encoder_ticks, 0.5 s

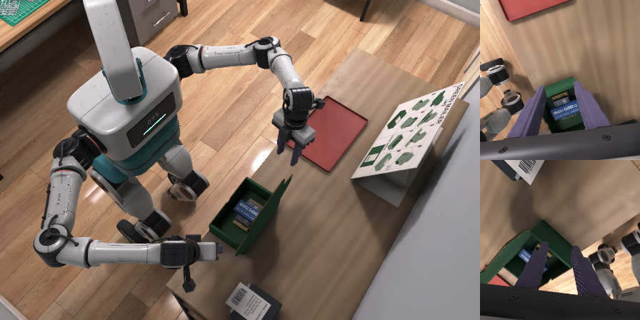R joints 110 46 -102 84 -58 77 -91, 528 -176 142, 5 43 -90, -80 -52 -29, 40. L joints 110 31 -84 70 -77 106 -57, 540 188 225, 6 -9 -99, 98 -17 7, 49. Torso joints 296. Base. Camera 795 -418 1348, -28 39 -88, 79 62 2
3301,2574,892,3001,1393,2926,1014,40,3303,2399,1098,2846,1174,3249,1400,49,296,0,0,2048

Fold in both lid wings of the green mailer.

3267,2430,881,2706,1475,3018,1192,40,3272,2216,1043,2612,1133,3252,1468,40,296,0,0,2048
